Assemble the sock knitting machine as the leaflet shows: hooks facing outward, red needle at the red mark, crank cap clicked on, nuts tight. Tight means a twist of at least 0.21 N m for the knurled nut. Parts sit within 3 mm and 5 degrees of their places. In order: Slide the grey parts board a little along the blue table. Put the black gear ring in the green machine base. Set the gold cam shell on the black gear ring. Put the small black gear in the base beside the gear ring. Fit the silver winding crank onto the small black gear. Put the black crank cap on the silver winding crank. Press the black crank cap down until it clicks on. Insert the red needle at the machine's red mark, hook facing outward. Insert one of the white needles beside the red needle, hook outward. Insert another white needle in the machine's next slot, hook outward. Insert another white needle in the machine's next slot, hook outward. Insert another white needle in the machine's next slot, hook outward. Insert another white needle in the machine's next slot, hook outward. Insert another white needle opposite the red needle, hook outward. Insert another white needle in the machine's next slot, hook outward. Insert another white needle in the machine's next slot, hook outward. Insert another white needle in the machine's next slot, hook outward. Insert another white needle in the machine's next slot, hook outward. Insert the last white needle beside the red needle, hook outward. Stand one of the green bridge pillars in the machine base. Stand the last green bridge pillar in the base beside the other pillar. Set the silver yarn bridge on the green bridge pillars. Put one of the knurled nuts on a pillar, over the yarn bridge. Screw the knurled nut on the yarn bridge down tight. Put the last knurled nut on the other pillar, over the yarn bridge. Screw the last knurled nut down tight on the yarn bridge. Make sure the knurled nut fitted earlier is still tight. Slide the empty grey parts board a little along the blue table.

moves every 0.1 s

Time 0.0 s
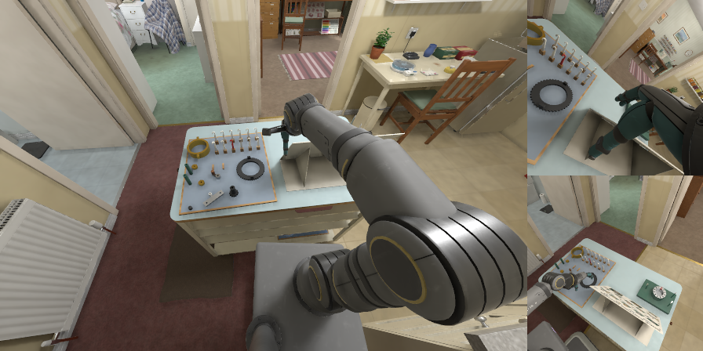C554 R519604361500600500503500600081t513490603i518589604m503590605e540544260

R501500501
Rm500499500
Ri498500500m500484499
Ri496500500m500463488
Ri496500500m501454468
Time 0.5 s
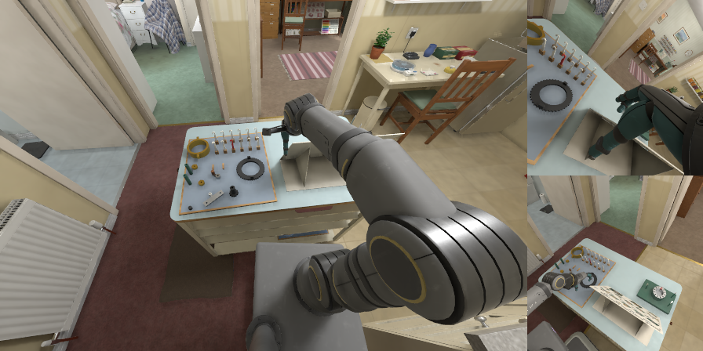C554 R519604361500600500503500600072t513490603i515589604m503561599e540544260

Ri497500500m502466463
hold
hold
Rm500499494
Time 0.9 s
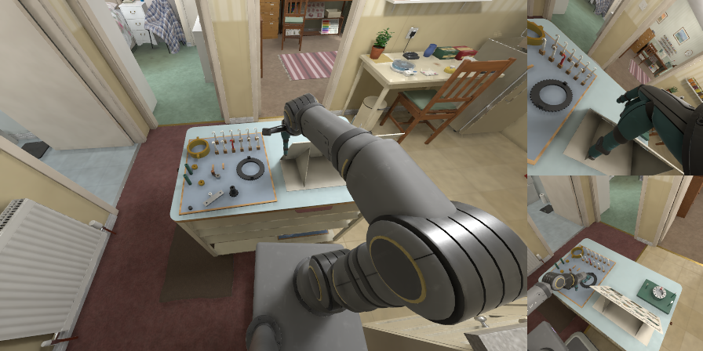C554 R519604361500600500503500600060t513489603i513589604m505537566e540544260

hold
R505497502t500506501i500495501
R512492504t500511501i500489501
R526483510t500513501i500487501
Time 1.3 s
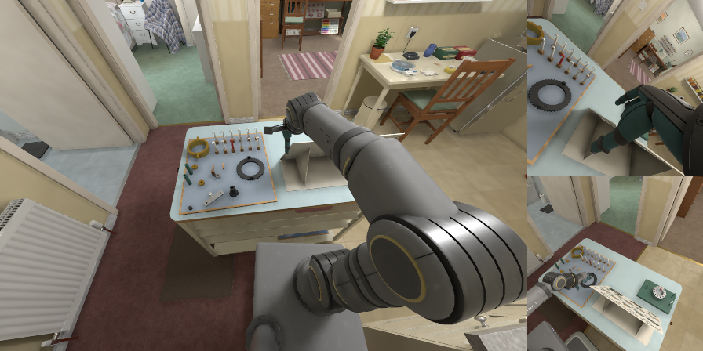C554 R521603362500600500503500600048t513498605i513580605m505536563e541544260

R541473515t500512500i500488500
R554464520t500506501i500494501m500500499
R563459523500499500500t501520499i501480499m500500498
R568456525t500503500i500498500m501500500
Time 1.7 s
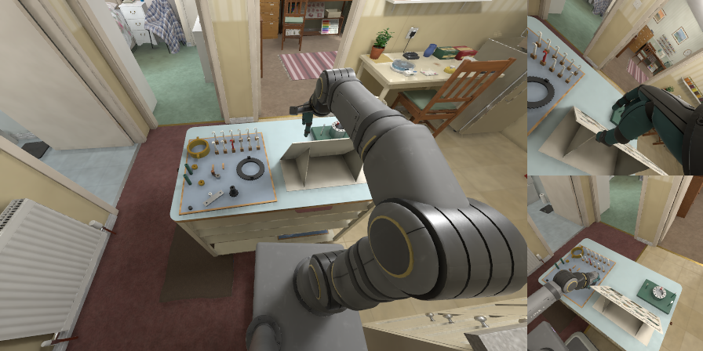C554 R538591368500600500502500600024t513513605i513563606m505537562e541544263

R570455526t501516497i501486497m500500499
R566457525t499494500i499508500m500500501
R559461522
R546470517
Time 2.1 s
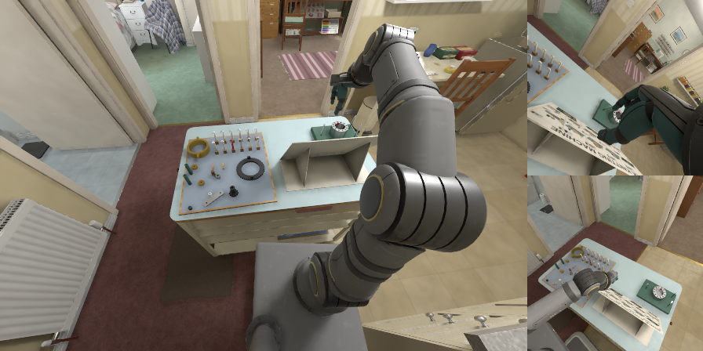C554 R558577375500600500502500600029t512511605i513569606m505536562e542545273

R532479511
R519488507
hold
hold
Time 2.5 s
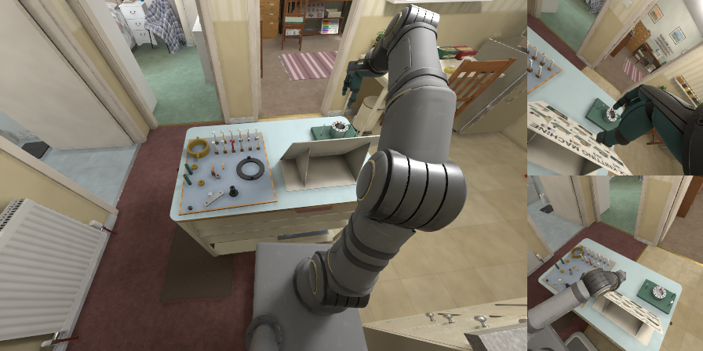C554 R565573378500600500502500600032t512509605i513570606m505536562e544547280

hold
R500500500500499500500
hold
hold
hold
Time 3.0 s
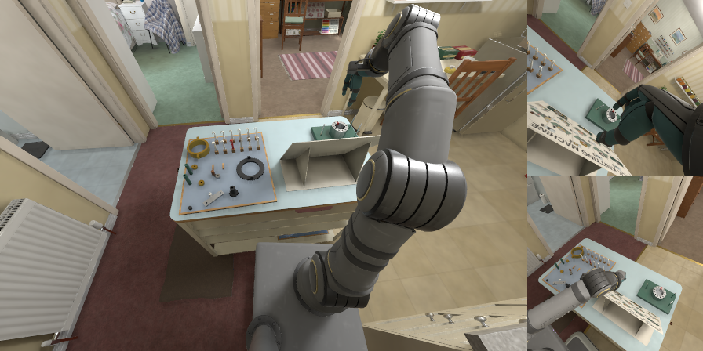C554 R565573378500600500501500600032t512509605i513570606m505536562e544547280

B500501500
B499506501
B497515504
R499499500 B496526506
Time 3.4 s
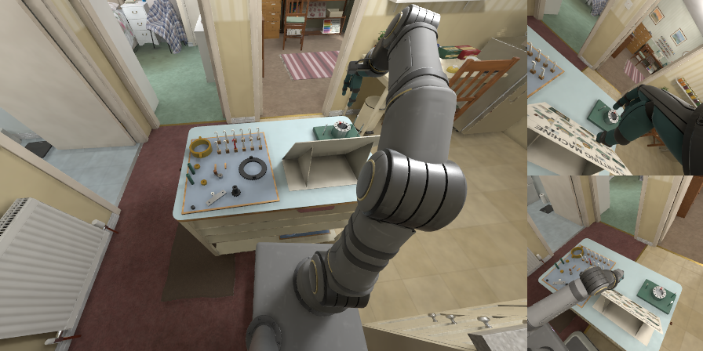C554 R564574378500600500501500600032t512509605i513570606m505536562e544547280

B494537508
B492546510
B491553512
B490559513
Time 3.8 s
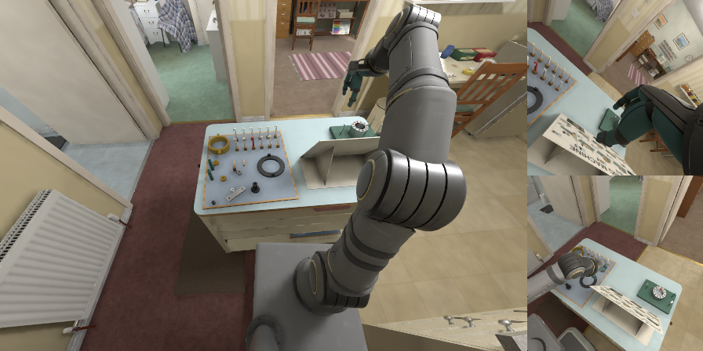C554 R565573378500600500501500600032t512509605i513570606m505536562e547547280

B489564514
B488568515
B488570516
B488569516
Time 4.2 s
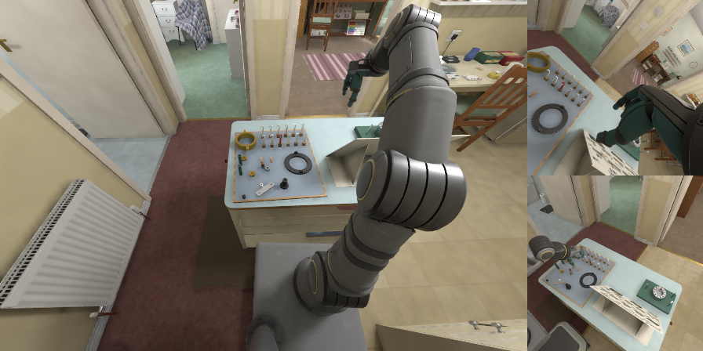C554 R565573378500600500501500600032t512509605i513570606m505536562e548547280

B488566515
B489563514
B490558513
B492551511
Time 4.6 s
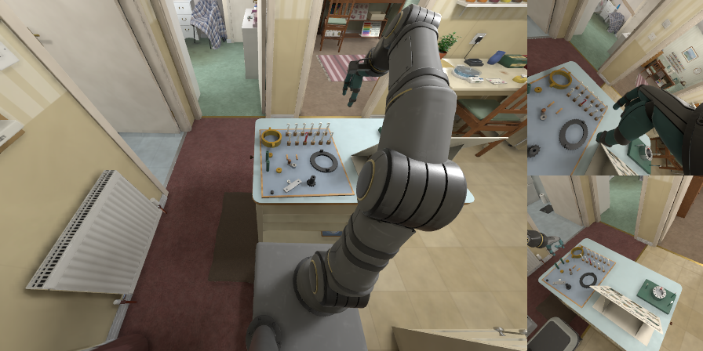C554 R565573378500600500501500600032t512509605i513570606m505536562e547547280

B493542509
B495532507
B496522505
B498512503
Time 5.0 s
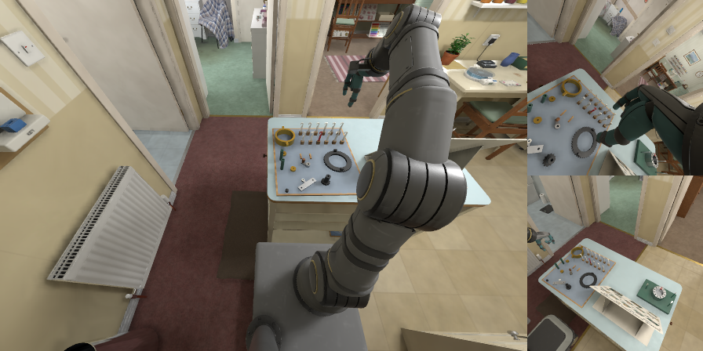C554 R565573378500600500501500600032t512509605i513570606m505536562e545547280

B499505500
B501505496
B501509490
R498500501 B502515485
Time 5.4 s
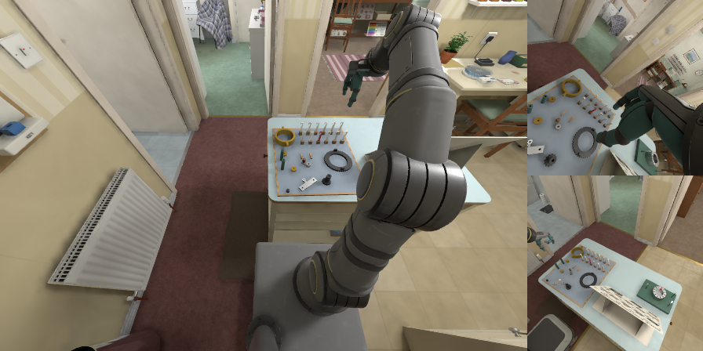C554 R565573378500600500501500600032t512509605i513570606m505536562e544547280

B503520481
B504525477
B504530472
B505535467
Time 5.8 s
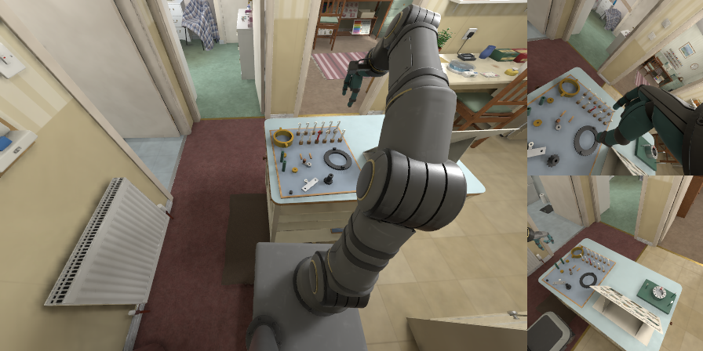C554 R565573378500600500501500600032t512509605i513570606m505536562e545547280

B506540462
B507544458
B507548455
B508552451
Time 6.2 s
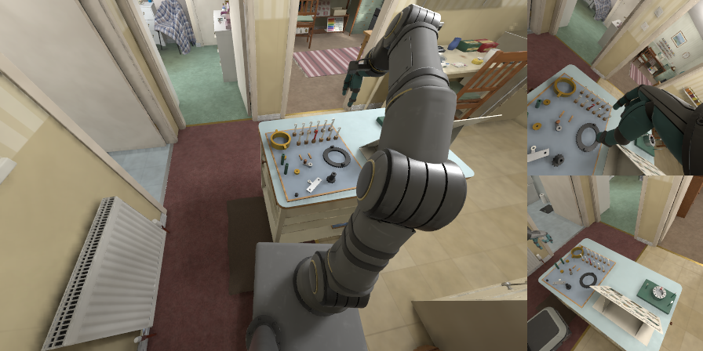C554 R565573378500600500501500600032t512509605i513570606m505536562e546547280

B509556447
B510559444
B511562441
B512565438
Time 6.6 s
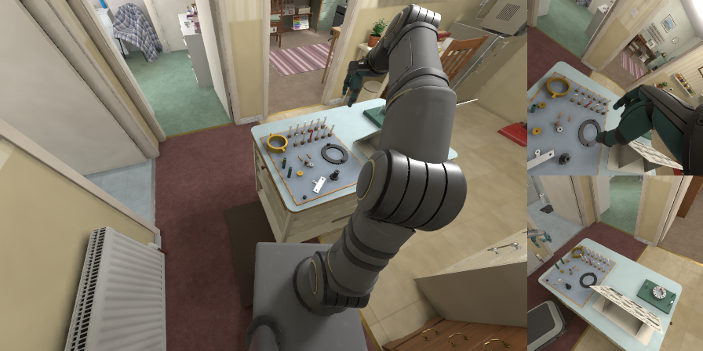C554 R565573378500600500501500600032t512509605i513570606m505536562e546547280

B512568436
B512570434
B513572432
B513574430
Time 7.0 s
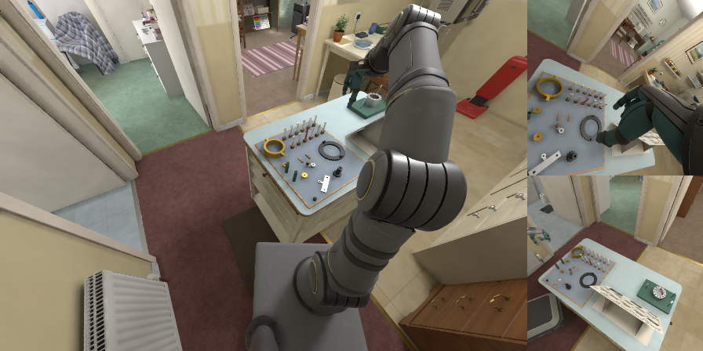C554 R565573378500600500501500600032t512509605i513570606m505536562e547547280

B513575429
B514576428
B514577427
B514577427
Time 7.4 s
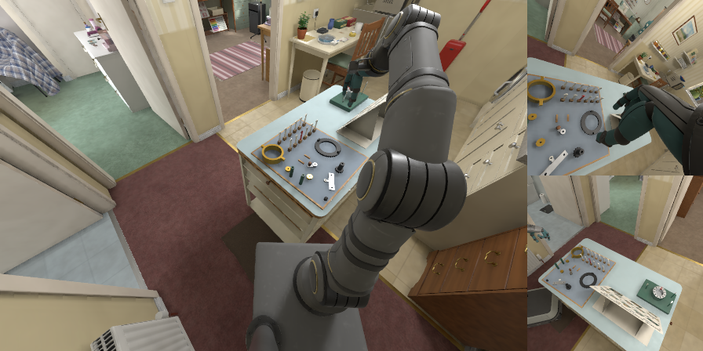C554 R565573378500600500501500600032t512509605i513570606m505536562e547547279

B514576427
B514576428
B514576429
B514575430
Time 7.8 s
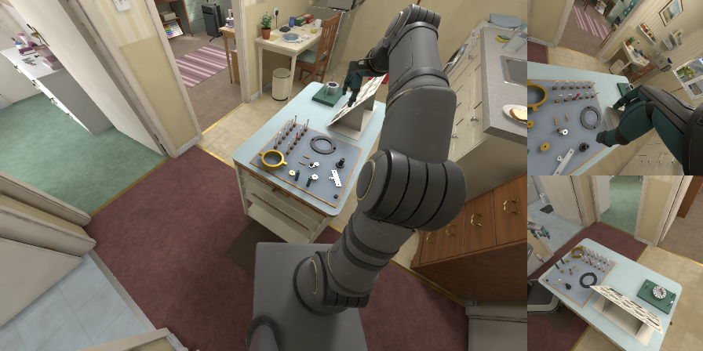C554 R565573378500600500501500600032t512509605i513570606m505536562e547547280

B513573431
B513571432
B512568434
B512566437
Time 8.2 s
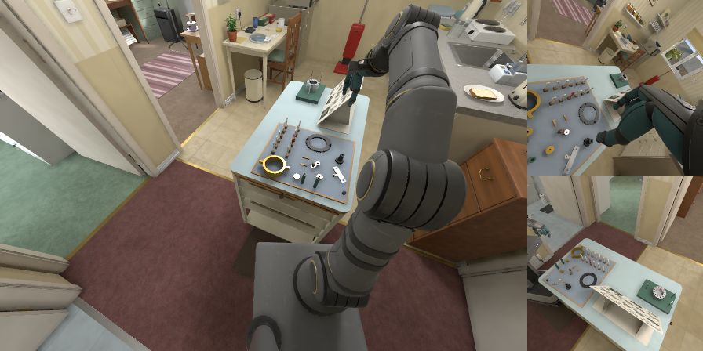C554 R565573378500600500501500600032t512509605i513570606m505536562e547547279

B511564440
B510561443
B509557446
B509554449
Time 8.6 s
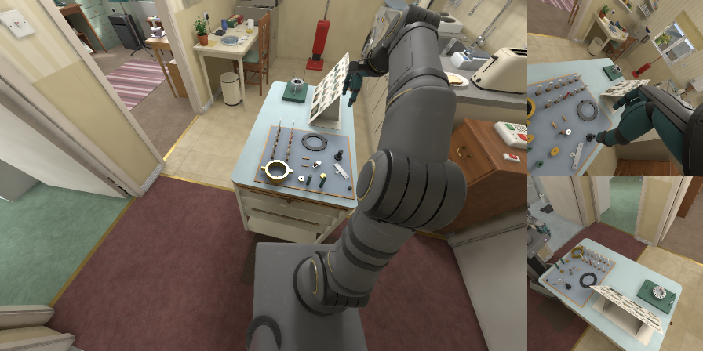C554 R565573378500600500501500600032t512509605i513570606m505536562e546547280

B508550452
B507546456
B506542461
B506538465
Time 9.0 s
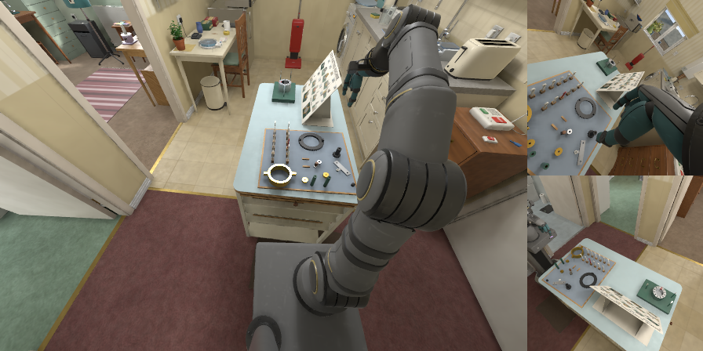C554 R565573378500600500501500600032t512509605i513570606m505536562e546547280

B505533469
B504528473
B503523478
B502518483
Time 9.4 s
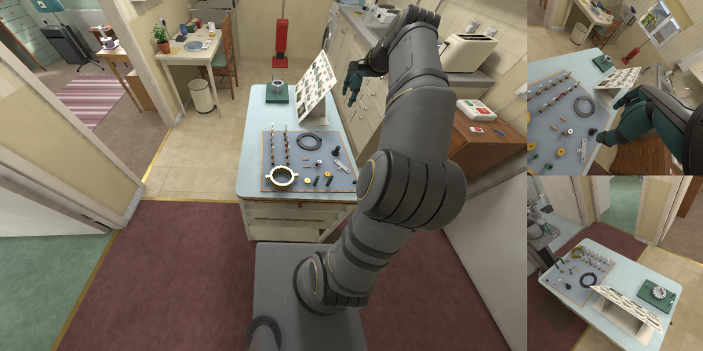C554 R565573378500600500501500600032t512509605i513570606m505536562e545547280

B502512488
B501507493
B500503497
B500504497
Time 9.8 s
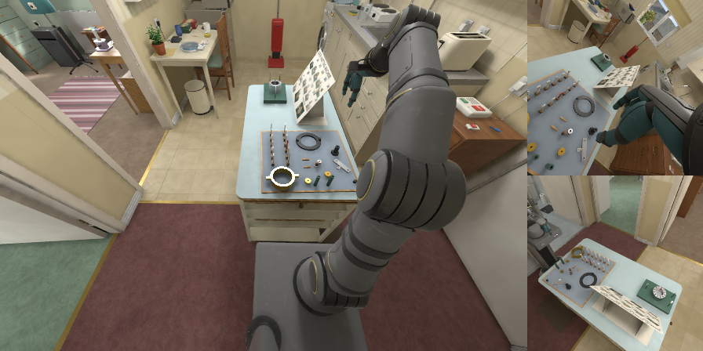C554 R565573378500600500501500600032t512509605i513570606m505536562e544547280

B499508493
B499513488
B498518484
B498523479
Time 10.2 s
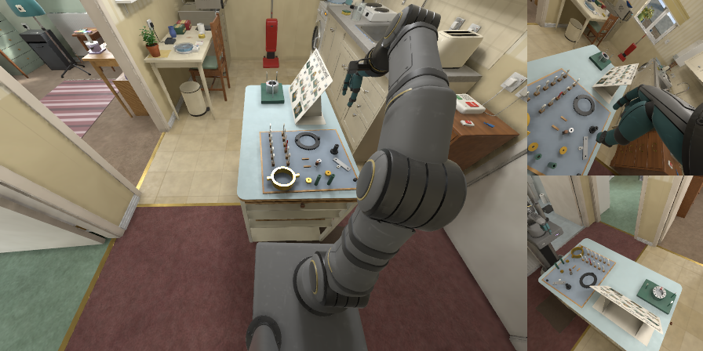C554 R565573378500600500501500600032t512509605i513570606m505536562e544547280

B497528474
B497533469
B497538465
B497543461
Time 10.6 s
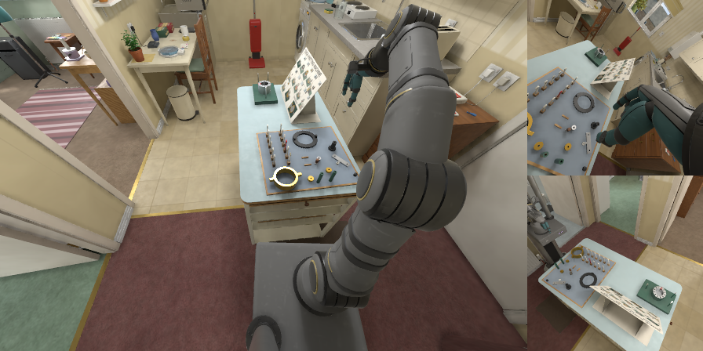C554 R565573378500600500501500600032t512509605i513570606m505536562e545547280

B496547458
B496551454
B496555450
B496558446
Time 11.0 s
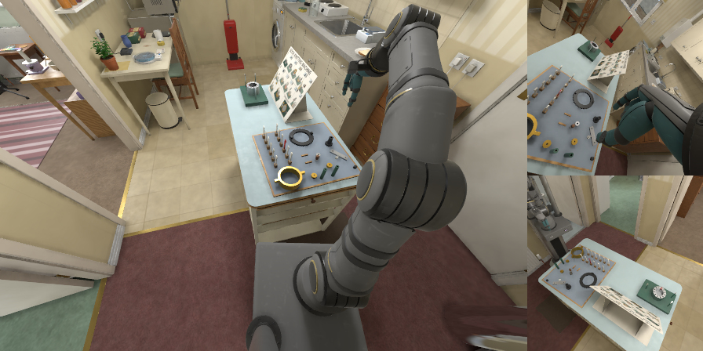C554 R565573378500600500501500600032t512509605i513570606m505536562e546547280

B496561443
B496565441
B496568439
B496570436
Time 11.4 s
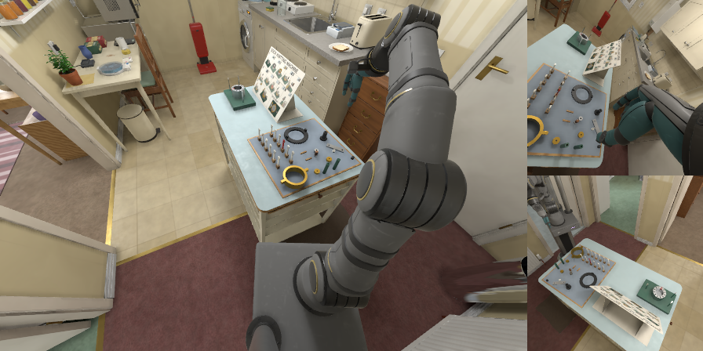C554 R565573378500600500501500600032t512509605i513570606m505536562e547547280

B496572434
B496574432
B496575431
B496576430
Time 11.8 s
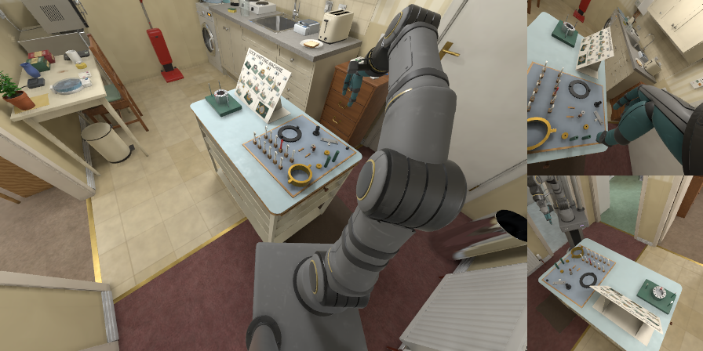C554 R565573378500600500501500600032t512509605i513570606m505536562e547547281

B496577429
B496578429
B496578429
B496578429
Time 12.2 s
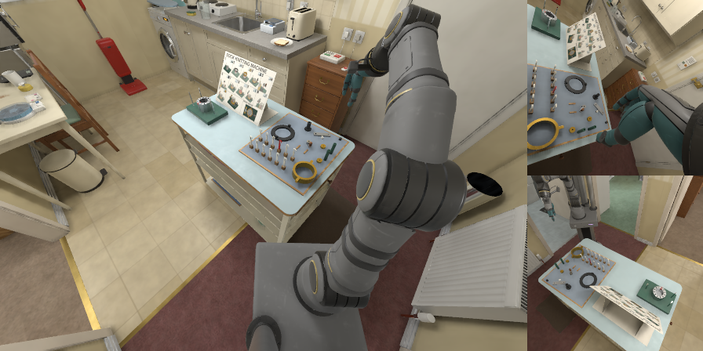C554 R565573378500600500501500600032t512509605i513570606m505536562e547547281

B496577429
B496576430
B496575432
B496573434
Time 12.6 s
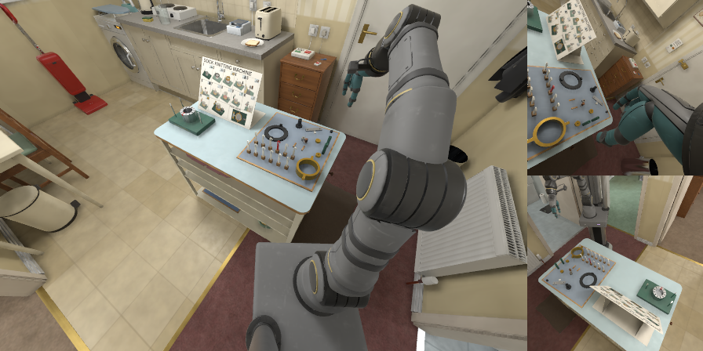C554 R565573378500600500501500600032t512509605i513570606m505536562e547547280

B496571435
B496568437
B496566440
B496563442
